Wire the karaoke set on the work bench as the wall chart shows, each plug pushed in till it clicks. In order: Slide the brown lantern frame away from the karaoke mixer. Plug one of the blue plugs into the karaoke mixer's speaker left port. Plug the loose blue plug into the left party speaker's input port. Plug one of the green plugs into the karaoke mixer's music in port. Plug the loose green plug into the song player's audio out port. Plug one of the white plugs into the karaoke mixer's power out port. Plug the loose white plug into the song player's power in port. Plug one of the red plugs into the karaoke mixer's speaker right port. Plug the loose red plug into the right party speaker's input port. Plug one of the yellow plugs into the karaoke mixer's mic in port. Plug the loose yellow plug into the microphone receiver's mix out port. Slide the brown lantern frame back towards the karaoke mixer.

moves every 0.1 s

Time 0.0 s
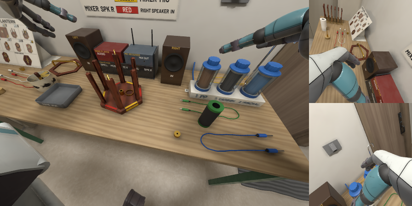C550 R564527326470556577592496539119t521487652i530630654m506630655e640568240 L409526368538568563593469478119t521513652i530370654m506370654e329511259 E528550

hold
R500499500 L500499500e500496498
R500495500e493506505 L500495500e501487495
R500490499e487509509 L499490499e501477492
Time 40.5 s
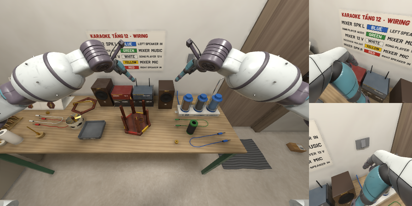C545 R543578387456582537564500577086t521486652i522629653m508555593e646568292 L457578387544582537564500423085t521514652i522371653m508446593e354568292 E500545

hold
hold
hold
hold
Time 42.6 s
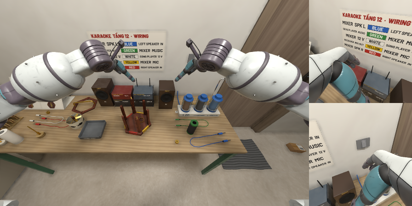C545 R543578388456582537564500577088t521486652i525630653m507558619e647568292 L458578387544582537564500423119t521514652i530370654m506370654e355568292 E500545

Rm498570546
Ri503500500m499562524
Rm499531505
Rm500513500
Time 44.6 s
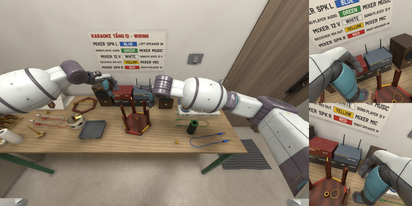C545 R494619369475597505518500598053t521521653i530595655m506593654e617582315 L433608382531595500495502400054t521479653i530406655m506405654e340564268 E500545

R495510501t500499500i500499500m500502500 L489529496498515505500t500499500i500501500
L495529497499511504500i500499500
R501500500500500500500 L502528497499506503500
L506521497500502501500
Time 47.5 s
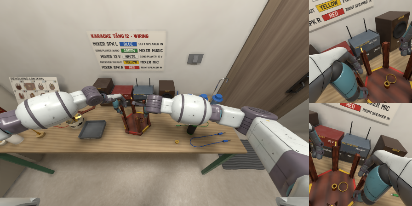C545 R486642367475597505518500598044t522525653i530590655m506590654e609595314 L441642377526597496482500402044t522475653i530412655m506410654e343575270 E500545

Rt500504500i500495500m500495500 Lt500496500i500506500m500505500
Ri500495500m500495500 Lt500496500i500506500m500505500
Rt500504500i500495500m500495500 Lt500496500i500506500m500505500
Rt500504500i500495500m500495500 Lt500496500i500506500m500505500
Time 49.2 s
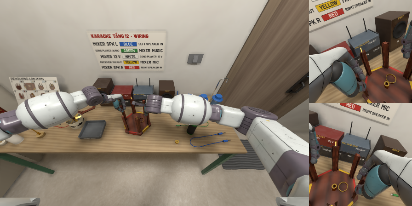C545 R486642367475597505518500598017t522542653i530576655m506583654e609595314 L441642377526597496482500402010t522459653i530437653m505422655e343576270 E500545

Rt502523492i500483494m500492497 Lt501476492i500511496m501512496
Rt502523491i499485494m500491497 Lt501475491i499510496m501513495
Ri499489496
Rt501521492m501489497
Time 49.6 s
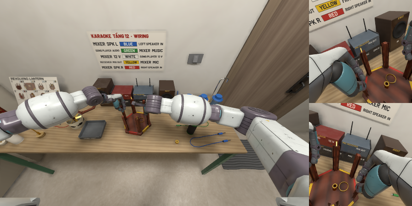C545 R485642367475597505518500598009t523546652i530569652m505582654e609595314 L441642377525597496482500402008t524458652i530438652m505423655e344576270 E500545

hold
Rm501489496 L499499501500500500500
Rt501522492m501488496 Lt498477492i500508497m502514495
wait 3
Lt497476491i499507497m501514494
hold
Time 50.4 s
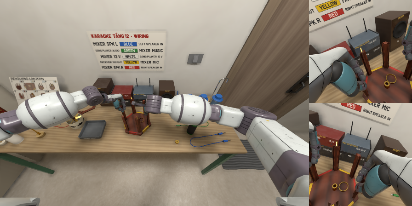C545 R486642367475597505518500598009t522546652i530568652m505582654e609595314 L441642377525597496482500402008t524459653i530439653m506423655e344576270 E500545

hold
R496497494 L491497494
R488495486 L483495486499501499500
R478495475t500522491m502486495e483506506 L472495476t496477491
R470497467e476509508 L465495469
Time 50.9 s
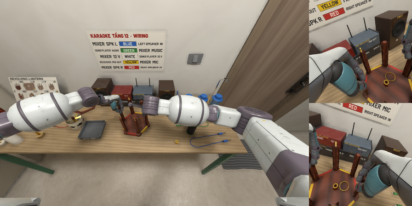C545 R481641362475597505518500598008t523547652i530568653m505583655e604596314 L436641371525597495482499402008t524458653i530438653m506423655e340572264 E500545

R466498463e471511508 L460496465
R466497464e468512507 L460496465
R468497466e467512507 L462497466t495477491i499507497m501515494
R470499467e467512506 L464498468
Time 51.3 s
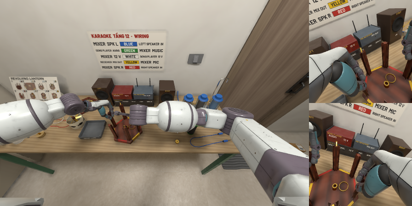C545 R467641348475597505518500598008t523547652i530569653m505583655e592602318 L423641358525597495482500402008t524458653i530438653m505423655e333563248 E500545

R477501474e474511503 L471501474
R484502482e483508501 L478502483
R493502491 L488502491t494477491
R500501497
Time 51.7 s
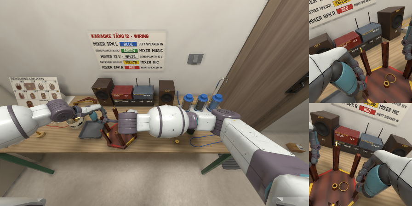C545 R459642341475597505518500598008t523547652i530569653m505583655e583605320 L415642351526597495482500402008t524458652i530437653m505423655e330557239 E500545

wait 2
Rt499516494i499494498m501489496 Lt496483494i499505498m501512495
Rt499505498i500498499m500496498 Lt498494498i500502499m501504498
Rt500499500i500501500m500501500 Lt500501500i501500500m501500500
Li500499500m500499500
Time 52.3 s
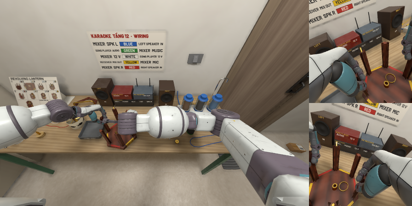C545 R459642340475597505518500598010t523546652i531570653m505583654e582605319 L414642350525597495482500402010t524459653i530436653m505421655e330556239 E500545

Rt500499500 L497500500t499501500
R502500500i499500500m500501500 Lt499501500i499499500m500500499
Rt500497500i499503500m500503500 Lt499503500i500498500m500498500
Rt499489500i499510500m501507500 Lt499507500i500489500m501494500
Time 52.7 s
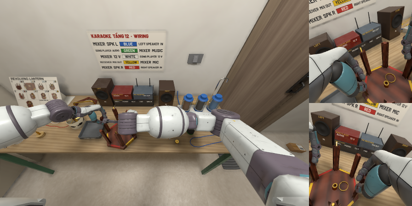C545 R459642340474597505517500598014t523545652i531572653m505586655e583605319 L414642350526596495481500402013t524461653i530435653m505419655e330556239 E500545

Rt499485501i499517501m501511500 Lt498510500i500477501m501490499
Rt499484501i499522501m501513500 Lt498511500i499479499m501489499
Rt499486501i498522500m500510500 Lt499511501i498476499m500490500
Rt499490500i500510500m500505500 Lt499510500i499488500m500492500
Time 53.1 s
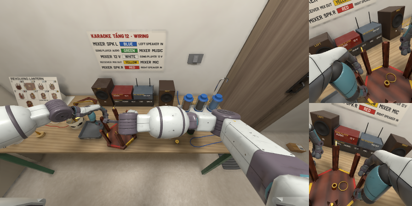C545 R459642340475597505518500598050t522527653i529595654m506600655e583605319 L414642350526596495482500402044t522473653i530410653m506407654e330556239 E500545

Ri500501501m500500499 Li500495501m500496500
Ri501496501m500498500 Lt500503500i501502501m500499500
Rm500497500 Lm500502500
Rm500497500
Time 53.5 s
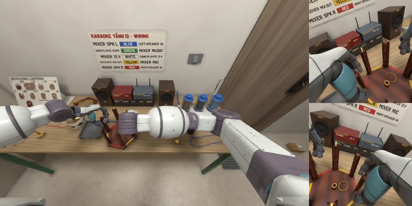C545 R459642340474597505518500598056t521521653i530595655m506599654e583605319 L414642350526596495482500402054t521479653i530405654m506404654e330556239 E500545

Rm500497500
Rm500497500
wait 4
R500499500 L499499500
R502492499 L497492500
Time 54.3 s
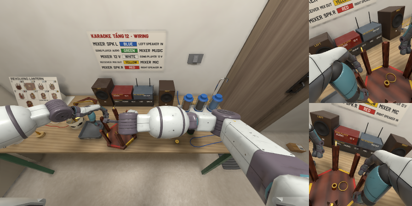C545 R459642340474597505518500598054t521521653i530595655m506595654e583605319 L413642350526596495482499402054t522479653i530406654m506405654e330556239 E500545

R505484499 L495484500
R506477499 L494477501
R507477498e505489505 L493476501
R507476498e504488506 L493475501
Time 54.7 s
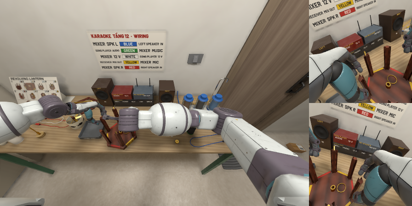C545 R462634340474597505518500598054t521521653i530595655m506595654e584602320 L411634351526597495482500402054t522479653i530406654m506405654e329553236 E500545

R506475498e504488506 L493475501500499500500
R505473498499500500500e501488507 L494473501
R503469499e499487508 L495469501
R501466500e495485510 L499466500
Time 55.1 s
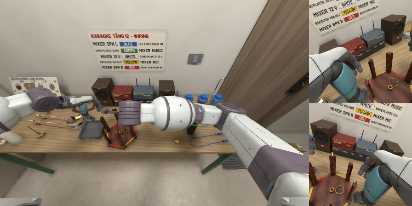C545 R464623339474596504518500598054t521521653i530595655m506595654e585597323 L409623351526597495483500401054t522479653i530406654m506405654e329549233 E500545

R498465500e491484511 L502464500
R497469501e491484511 L503468500
R497476502e494480511 L502476500
R499487501e498484508 L501487500
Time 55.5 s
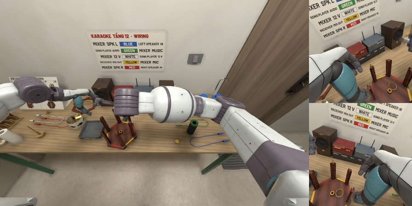C545 R463611339474596504518501598054t521521653i530595655m506595654e582591327 L409611350526597495483500401053t522479653i530406654m506405654e328547232 E500545

hold
hold
L501500500
hold
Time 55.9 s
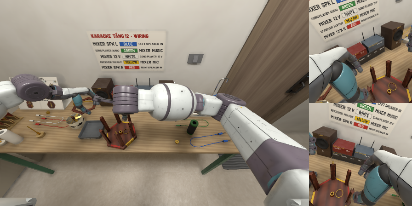C545 R463610339474596504518501598054t521521653i530595655m506595654e582588328 L410609350526597495483500402053t522479653i530406654m506405654e328546232 E500545

hold
hold
Lt500503501i499494502m500505498
Lt500514502i497486503m501524485
Lt500521501i494475500m501534466
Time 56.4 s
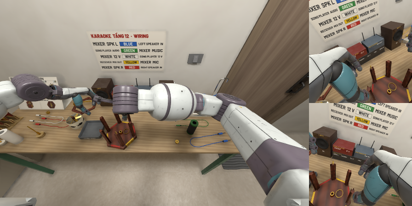C545 R463610339474596504518501598054t521521653i530595655m506595654e582588328 L410609350526597495483500402059t521488655i528395657m507422645e328546232 E500545

Lt500529498i493476498m502532450
Li495483497m501516457
Lt500513497i497490497m500505476
Lm501502492
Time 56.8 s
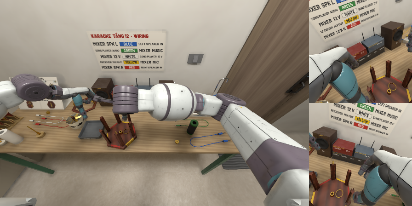C545 R463610339474596504518501598054t521521653i530595655m506595654e582588328 L410609350526597495483500402083t521512652i522373654m507445595e328546232 E500545

Lm501500497
Lm501500498
hold
Rt500494501i498508501m500491496
Rt500482502i496519502m501470478
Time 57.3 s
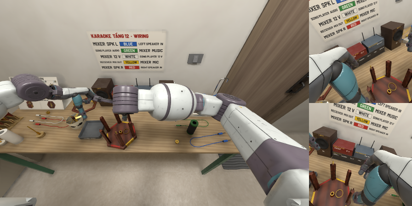C545 R463610339474596504518501598056t521518654i529600656m506589652e582588328 L410609350526597495483500402083t521514652i522374654m509446593e328546232 E500545

Rt500472500i493529499m502465459
Rt501477499i494525496m502472447
Rt501482497i496514496m502488466
Rm501498484
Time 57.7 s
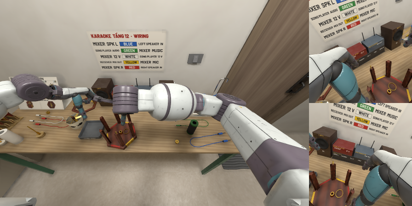C545 R463610339474596504518501598080t522489653i522625654m509554598e582588328 L410609350526597495483500402083t521514652i522374654m509446593e328546232 E500545

Rt500495499m500500494
hold
hold
hold
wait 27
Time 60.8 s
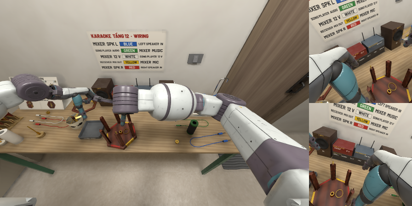C545 R463610339474596504518501598084t522486652i522626654m508555593e582588328 L410609350526597495483500402084t521514652i522373654m509446593e328546232 E500545

hold
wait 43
R500488500t500502501i500499500e501478508 L499488500t500495501i500501500
R502475501t500506502i500496501e505453515 L500476501500499499500t500490502i500504501
R511461507501502501500t500509501i500493500e517431516 L505462507500496498500t500488502i500507501
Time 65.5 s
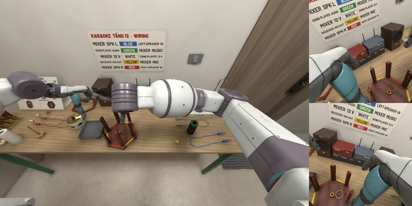C545 R463605339474596505518500598079t522489653i522621655m508555593e583580331 L410605350526596496483500401077t522509653i522377655m509446593e328546231 E500545

R523461513501504503500t499510500i499493499e530426509 L512460512500492497500t500488501i500507500
R537467521501507504500t499510500i499493499e545440498 L522466519501487495500t500489500i500506499
R547478527502508505500t500510500i500493499e552468486 L529477524502483494500t500490499i500505498
R551487529502509506500t500511500i500491500e555491478 L533485526502482494500t500491500i499505499
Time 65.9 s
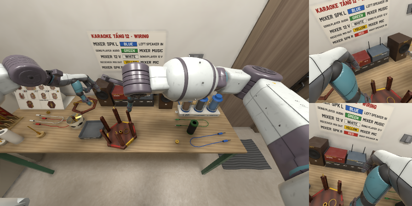C545 R476592347470595509526499597061t521502653i521612655m508555593e598557331 L417592358533594501499501400057t522494653i522388655m509446593e329548239 E500545

R551489530502509506500t500511499i500490495e553499475 L534487527502482494500t500492496i499507499
R550489530503509506500t500510495i501490490e550499473 L533488526503482493500t501490490i500509496
R549489529503509505500t501510488i502490485e548499471 L533489525503482493500t502490485i501510490
R550491528503509505500t503510483i503491486e545500469 L533490525502482494500t502493486i502510486
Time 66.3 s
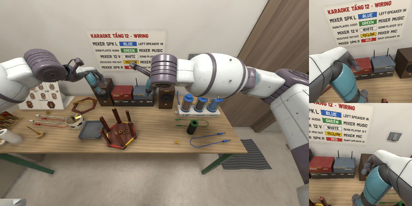C545 R495588359464592516538498593039t522516648i523597644m508555593e619557320 L430586368540591513524503403038t523481644i522399650m509446593e333555254 E500545

R550489529503510506500t502507486i502491491e542499468 L534488526502482494500t501494489i502509485
R551491530503510506500t501507491i501491496e539502468 L534490526502481494500t500493494i502509490
R550490530503509506500t500508497i501492499e534507469 L534490526503481494500t500493497i502509495
R550491529503509505500t500510499e532506469 L533490525503482494500t500492499i501509499
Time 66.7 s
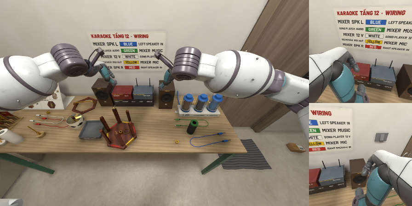C545 R516583372459588525550499587023t524526634i525585635m508555593e635558308 L444582379544586526548502412024t524473633i525411635m509446593e342562274 E500545

R549491529503509505500t500501500i500497499m500500499e529502471 L531491523502484494500t500502501i500501499m500500499
R548489529504509506500t500494499i500499500e526498472 L525491518502487496500t501498499i501504498m500500497
R545491527503509506500t500496499e522498474 L518496513501490497500t501500500i500502500m499500500
R537492521503507504500t500502499 L510498507t500496500m500500501
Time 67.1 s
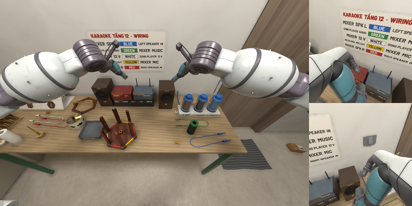C545 R535580384456584533560500580023t524526633i526583635m508555592e645558296 L454578387544582536564499423018t525470633i526417634m508446591e352567289 E500545

R526493515502505503500t500504500 Lt500498500
R513499507501503501500t500504500 Lt500492498i501506498m501500497
Rt500503500 L498501500t500498500i500500501m500500501
Rt501505499i501494498m500500498 Lt500498500i500502500m500500499
